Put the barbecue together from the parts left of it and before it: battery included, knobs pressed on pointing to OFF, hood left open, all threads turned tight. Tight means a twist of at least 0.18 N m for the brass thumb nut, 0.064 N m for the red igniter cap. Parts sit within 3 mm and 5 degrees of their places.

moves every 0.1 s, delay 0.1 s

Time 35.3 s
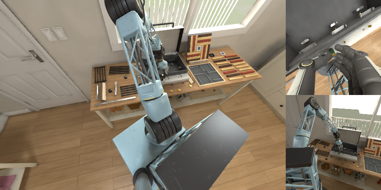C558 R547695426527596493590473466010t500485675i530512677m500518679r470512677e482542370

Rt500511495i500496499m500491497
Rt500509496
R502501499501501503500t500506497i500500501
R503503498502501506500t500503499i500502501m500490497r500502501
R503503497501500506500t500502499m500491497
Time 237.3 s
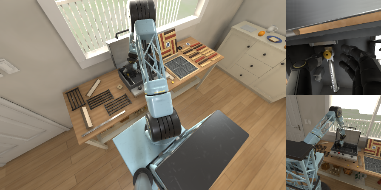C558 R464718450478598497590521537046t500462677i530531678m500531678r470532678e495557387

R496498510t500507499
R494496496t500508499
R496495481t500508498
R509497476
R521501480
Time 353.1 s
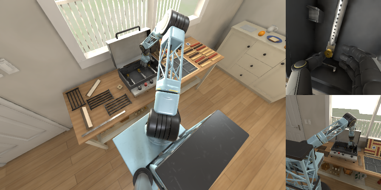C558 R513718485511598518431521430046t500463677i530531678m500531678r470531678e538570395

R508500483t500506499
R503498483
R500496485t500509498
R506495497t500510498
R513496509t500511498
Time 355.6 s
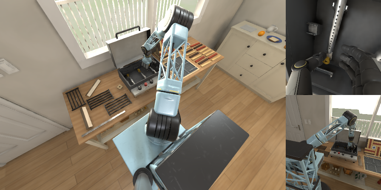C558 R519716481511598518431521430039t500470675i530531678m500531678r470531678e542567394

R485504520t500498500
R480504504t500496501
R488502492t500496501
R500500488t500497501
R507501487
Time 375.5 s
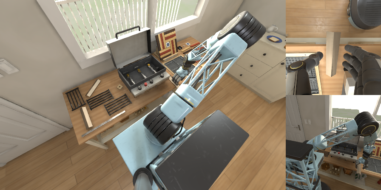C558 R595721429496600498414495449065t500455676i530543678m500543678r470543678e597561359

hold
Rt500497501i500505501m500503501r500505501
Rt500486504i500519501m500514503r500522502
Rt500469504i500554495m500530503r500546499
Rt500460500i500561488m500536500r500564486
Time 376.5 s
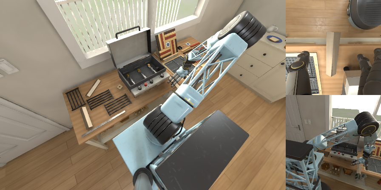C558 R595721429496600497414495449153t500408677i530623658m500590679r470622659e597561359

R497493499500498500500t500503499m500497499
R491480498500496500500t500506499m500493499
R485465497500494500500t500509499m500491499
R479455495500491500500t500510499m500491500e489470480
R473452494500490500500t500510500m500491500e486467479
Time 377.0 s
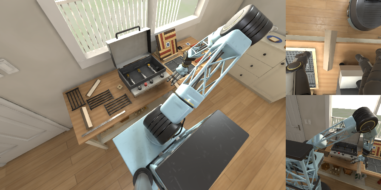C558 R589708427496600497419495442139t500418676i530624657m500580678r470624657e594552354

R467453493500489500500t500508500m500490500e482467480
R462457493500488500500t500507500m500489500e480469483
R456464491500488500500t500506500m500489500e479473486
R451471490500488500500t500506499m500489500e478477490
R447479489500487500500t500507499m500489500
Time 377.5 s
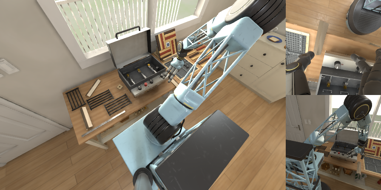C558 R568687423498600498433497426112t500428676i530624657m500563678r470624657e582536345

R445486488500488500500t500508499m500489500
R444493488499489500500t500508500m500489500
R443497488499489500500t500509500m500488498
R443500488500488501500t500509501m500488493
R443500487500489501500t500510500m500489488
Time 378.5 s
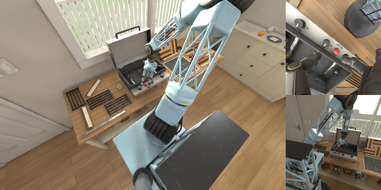C558 R510683408500600498469498405055t500454672i530624657m500532660r470624657e556526351

R448500473500489501500t500510486
R449500470500490501500t500510491
R451500468500490500500t500504500m500498499
R453500466500490500500t500498504i500497503m500495498r500496503
R455500464500490501500t500497500i500501500m500501500r500501500
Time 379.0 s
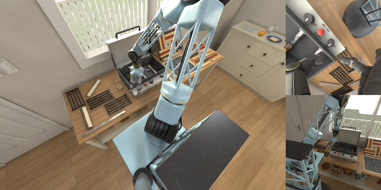C558 R483683393500600498488498401039t500465660i530624657m500527659r470623658e540523353

R457500462500490501500t500501498m500501501
R459500460499490501500t500503497i500501499e476497501
R459500458499490500500e475498501
R460500457500490500500t500503499e473498500
R460500457500491501500t500503500e471497498
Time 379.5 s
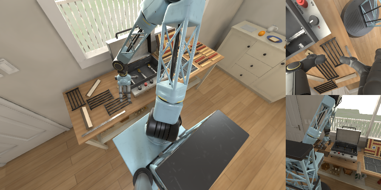C558 R461683372501600499506499400038t500467658i530624657m500528660r470625657e525520352

R461500457500491501500e470498498
R461500457499491500500e469500499
R462502457499490500500e468503503
R462505459499490501500e468508509
R464511460500490501500e467515517
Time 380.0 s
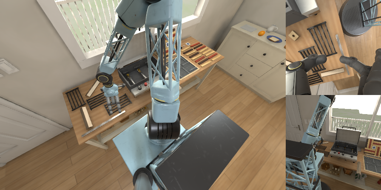C558 R441684350501600499523499403036t500469658i530624657m500528660r470625657e508521353

R465518460500490500500e466527529
R467524463500490500500e463533533
R471528469499491501500e458530524
R476530473499492501500e454525513
R478536475500492501500e450527508
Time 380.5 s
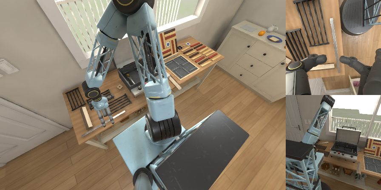C558 R424697332501600499539499408036t500469658i530624657m500528660r470625657e486536365

R480542477500491501500e446532507
R482546480500491501500e447536506
R484547482500492501500e449538504
R487541485500493500500e458535502
R490531489501494500500e469527500
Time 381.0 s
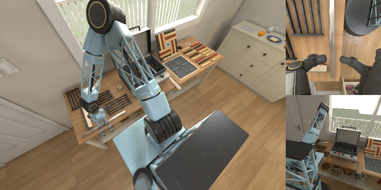C558 R415720322501600499553499415036t500469658i530624657m500528660r470625657e459555368

R495517494
R499506498500499501500
hold
hold
R495509500
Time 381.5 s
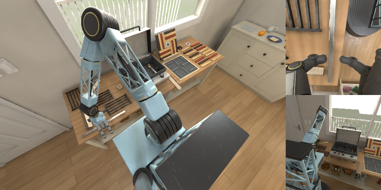C558 R413725321500600500556500417036t500469658i530624657m500528660r470625657e455559368

R491519501
R490526501
R493525501
R497521499
R499517500500501501500e492517505
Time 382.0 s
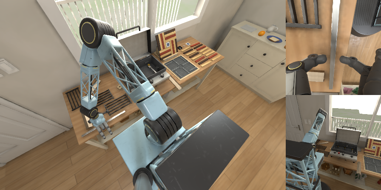C558 R410736321500600500556500417036t500469658i530624657m500528660r470625657e447569369

R500514500
R500510501
R500506500
Rt500501501m500499501
Rt500504501m500496501
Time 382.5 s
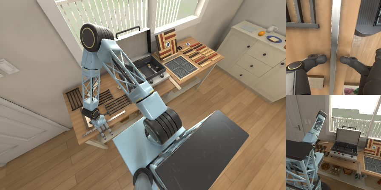C558 R409741321499600500555500416036t500469657i530624657m500528659r470625657e445573371

hold
Rm500496501
Rt500503501m500496501
R501503499m500496501
Rt500503501m500496501
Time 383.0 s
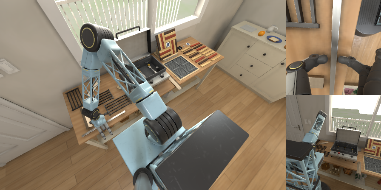C558 R409740321499600500555501416026t500473658i530624657m500522659r470625657e445573371

Rt500504500m500496500
Rm500496500
Rt500504501m500496501
Rm500496501
Rt500504501m500502501
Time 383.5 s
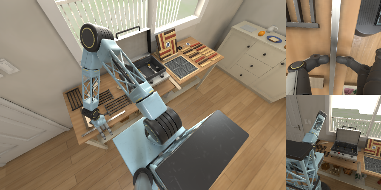C558 R409740321499600500555501416017t500477657i530624657m500517660r470625657e445573371

Rt500504500
Rt500499500m500500501
Rt500504498i500497503m500490496r500497503
Rt500510495i500493506m500481490r500493506
Rt500515493i500493506m500476486r500493506
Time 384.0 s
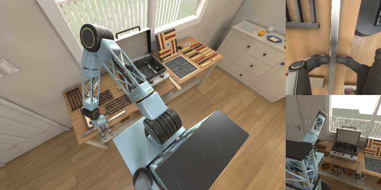C558 R409741321499600500555501416013t500479656i530622659m500514658r470622659e445573371

Rt500514493i500492506m500479487r500492506
Rt500515493i500492506m500478487r500492506
Ri500492506r500492506
Ri500492505m500477487r500492505
Ri500492505r500492505
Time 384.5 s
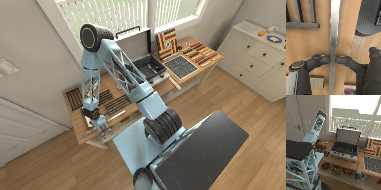C558 R409741321499600500555500416012t500480656i530610669m500514658r470610668e445574371

R501498500i500492505r500492505
R501495500i500492505r500492505
R500491500r500493504
R500487500
R500479500
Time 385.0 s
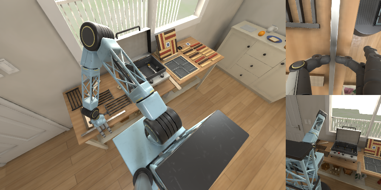C558 R409737321499600500555500416011t500480657i530600675m500514659r470599675e447570370

R500472500e514477495
R500470500e516477496
R501476500e514481497
R500486500
R500495500
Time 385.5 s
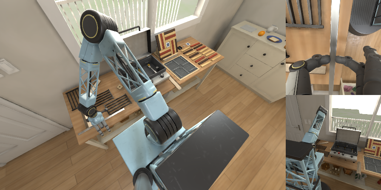C558 R409725321499600500555500416011t500480657i530599675m500514659r470598675e453560368

hold
hold
Rm500476485r500498500
R500498501
R502487504500504500500r500498501
R505475507500510500500
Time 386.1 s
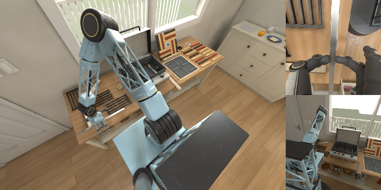C558 R410723322500600500553500415011t500480657i530599675m500514659r470596675e455558368

R509462512500515499500
R512456516499518499500e542465497
R514454521499521499500e549464496
R517455525499523500500e551466494
R520460529499525499500e552468493
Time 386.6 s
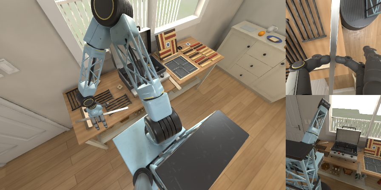C558 R416701331500600499521499402011t500480657i530599675m500514659r470596676e477539364

R524467534499527499500e550473492
R527477540499528499500
R529484543499527500500
R531492545499527500500
R531498545499527500500
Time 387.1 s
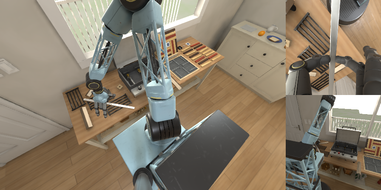C558 R431689351499600498472497404011t500480657i530599675m500514659r470596676e501528361

R531500546499526499500
R531500546499526499500
R532500546500527500500e527499503
R532500545500527500500e525499502
R532501545499527500500
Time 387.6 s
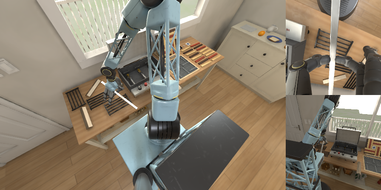C558 R448690374497600497429496429011t500480657i530599675m500514659r470596676e515527362

R531500545500528500500
R532500545500528500500
R532500545500528500500
R532501545500529500500
R531501545500530501500
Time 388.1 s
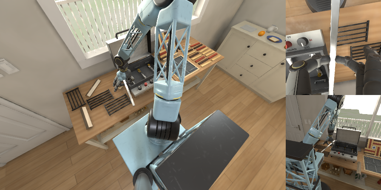C558 R464690398495600498403494475011t500480657i530599675m500514659r470596676e525528363

R531501544500531501500
R532501545500531501500e513506506
R531502545500531501500e512507507
R532502545500531501500t500514493m500476484r500499500e509507507
R531501544500531500500e506507508
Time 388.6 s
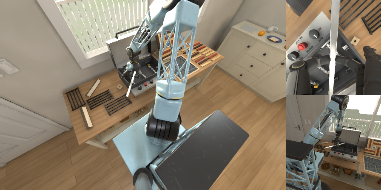C558 R481691422492600501405492531011t500480657i530599675m500514659r470595676e532532366

R531501544500531500500e505508509
R531502543500530501500
R529501541501528501500
R524501534501524500500
R519503527500520500500
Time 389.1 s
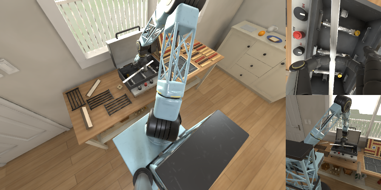C558 R497692443493600505434492575011t500480657i530599675m500514659r470595676e534536371

R512510518500513500500
R507516510501506500500
R502513503501502500500
hold
hold
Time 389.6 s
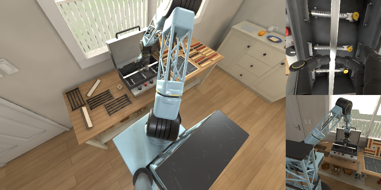C558 R501697448493600506445491583011t500480657i530599675m500514659r470595676e534540376

hold
R500503501500500499500
R501506502500500498500
R501508502500500498500
R501510501
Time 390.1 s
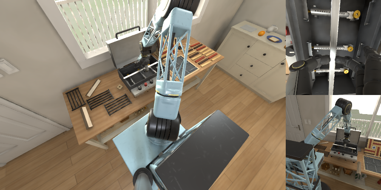C558 R501700449495600506445492583011t500480657i530599675m500514659r470595676e532542377

R501512500
R500514500
R500518500
R500522499
R500522499
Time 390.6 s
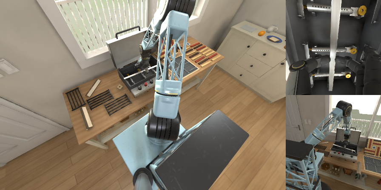C558 R501708449495600506445493583011t500480657i530599675m500514659r470595676e531547382

R500519499
R500514499
Rm500477487
hold
hold
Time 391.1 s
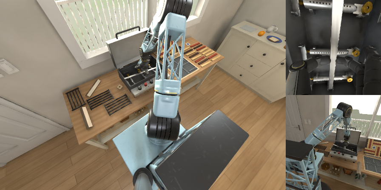C558 R501711450495600506445492583011t500481653i530599675m500515656r470595676e530549384

R500507500
R500504500500500500500
R501503500
R502502501
R503502502
R505503503t500509497m500481491
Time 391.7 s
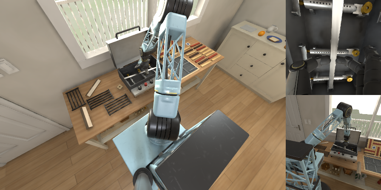C558 R502711450495600506444492583011t500481654i530599675m500515658r470595676e530548383

Rt500503499m500493498
Rt500500499m500499500
Rt500499500m500500499
Rm500500499
Rt500499500
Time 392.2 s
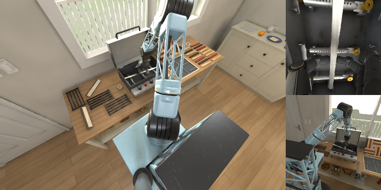C558 R502712450495600506445492583015t500479654i530599675m500517658r470595676e531549383

Rt500497500m500502500
Rt500496500
Rm500502500
Rt500498501i500505497m500502501r500506497
R500499500t500499502i500514491m500503501r500516491
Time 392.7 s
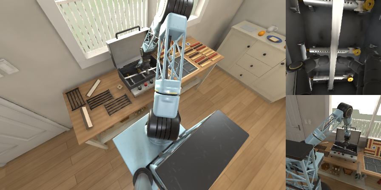C558 R503712450495600506445492583021t500476654i530600675m500520658r470596676e531549383

R499498500500500501500t500499503i500515490m500503502r500517491
R498498499499500503500i500515489r500516490
R496497497498500506500i500513490m500502501r500515489
R495495496497500508500i500510492r500511491
R494494496496500509500r500508494
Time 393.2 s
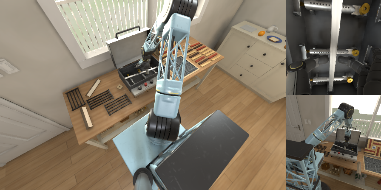C558 R501710449488599504445490583025t500475657i530622659m500523660r470621660e538550383

R493494496495500508500
R495496498495500505500r500502498
R497498499496500501500
R499500500497499499500r500503497
hold
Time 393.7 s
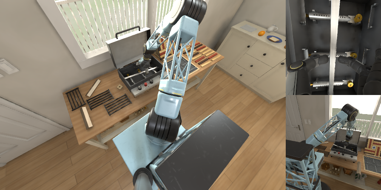C558 R499708448482598497446492584026t500475657i530624657m500523660r470622659e545552383

hold
Rt500502500i500501499m500499500
Rt500505500m500495500
Rr500502498
Rm500495500
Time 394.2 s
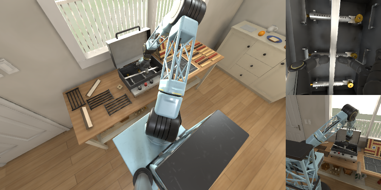C558 R499708448482598497445493583019t500478657i530625657m500520660r470622659e545552383

Rt500503500m500495500
Rt500503500m500495500
Rt500499500m500499500
Rt500504497i500497503m500491495r500499501
Rt500510494i500494505m500482489r500496504
Rt500515491i500493506m500477485r500493505
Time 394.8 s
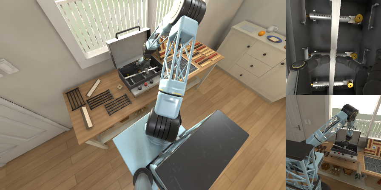C558 R499708448482598497445493583012t500480657i530623658m500515659r470622659e545552383

Rt500514492i500492506m500480487r500492506
Rt500516491i500492506m500477486r500492506
Ri500492506r500492505
Rt500516491i500492505m500476486r500492505
Ri500492505r500492505
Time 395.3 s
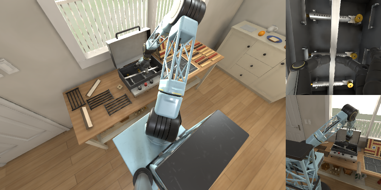C558 R499708448482598496445493583011t500480657i530612667m500515659r470610668e545552384

Ri500492505r500492505
R501501500i500492505r500492504
R503500501i500492504r500491504
R505500503
R505500503i500495502r500496502
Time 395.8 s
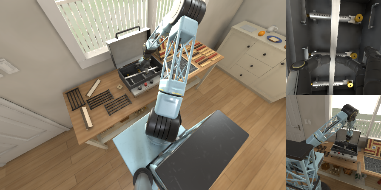C558 R500708448482598496445493583011t500480658i530599674m500514659r470597675e545553383

R504500503
R504500502
R502501502501501499500
R501503501502501498500
R499505499502500497500
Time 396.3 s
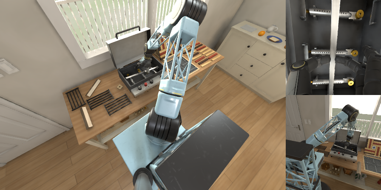C558 R501709449483598497446493584011t500480658i530596676m500514660r470595676e545553384

R500506499502500497500
R499507499502500497500
R499507499503500496500
R499508499503500496500e486499502
R499507500502500496500
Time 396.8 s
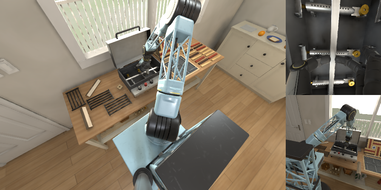C558 R501713449489599502445492583011t500480658i530596676m500514660r470595676e538552385

R500506500502500497500
R499505500502500497500
R500505499502500497500
R500505499
R500505499501500498500
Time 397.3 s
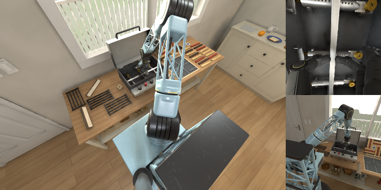C558 R502716449494600505445493583011t500480658i530596676m500514660r470595676e532552386

R500504500502499498500
R499503500
R500503500500500499500
hold
hold
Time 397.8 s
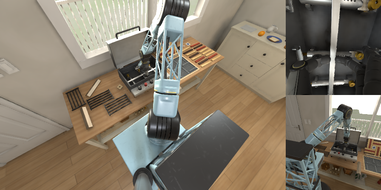C558 R501717449496600506445493583011t500480658i530596676m500514659r470595676e529552386

R500502500t500513493m500482490
R500501500t500504498m500493497
R500500500t500499500m500499500
R500498500m500501500
R500495500t500499500
R500492500t500499500m500501500
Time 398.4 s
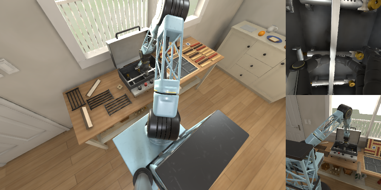C558 R502716449496600506444493583013t500479658i530596676m500515660r470595676e529551385

R500487500t500497500i500507497m500504500r500507497
R500485499t500494500i500516491m500508500r500516491
R500490499t500496500i500517490r500517491
R500496500i500516489r500516490
Ri500513490r500513490
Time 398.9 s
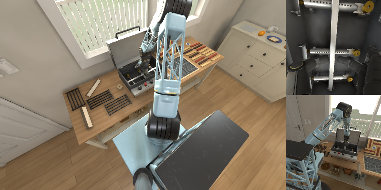C558 R501711449496600506444493583024t500475658i530611667m500522660r470611668e529548383

Ri500510492r500511491
R500498500i500507495r500508494
R500486500i500504497
R499472499t500499500m500502500
R492459494501498500500t500495500i500502498m500505500r500502498
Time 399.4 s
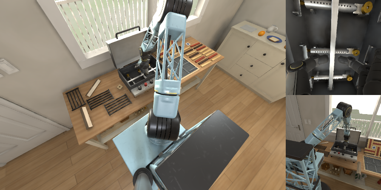C558 R501707449496600506444493583026t500474658i530624658m500523660r470624658e530545379

R484458486500495500500t500492500i500503497m500508500
R472470476500490499500t500489501m500510501
R462486467500487498500t500488507m500511507r500503497
R456496463501486498500t500488512m500512512e478487487
R455498462501486499500t500490512m500509512e478490488
